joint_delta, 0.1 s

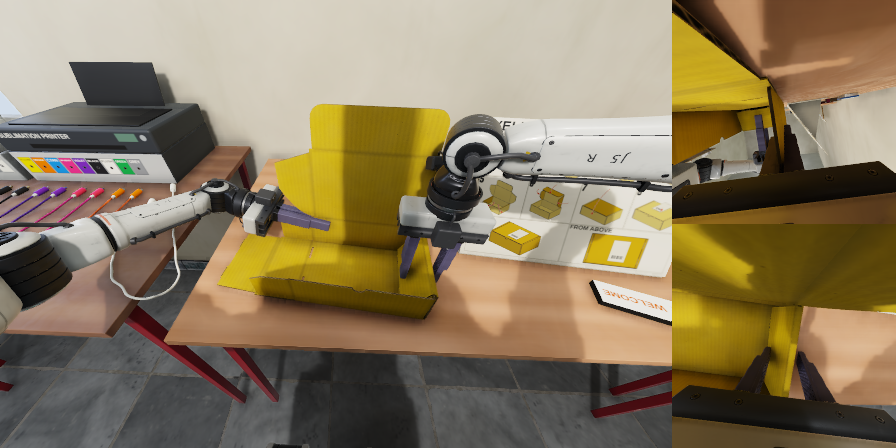R joints 110 38 -107 109 -77 81 -105, 425 -152 42, 1 0 -100, -13 -99 0, 48. L joints 73 37 -88 63 -14 68 -101, 536 43 66, -12 -98 -18, 99 -12 1, 3. Torso joints 238. Base. Camera 153 3 414, 74 3 -67, 4 -100 0

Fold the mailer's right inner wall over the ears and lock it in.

R490497486500488487505503 L496496500490501511495497 B500500500
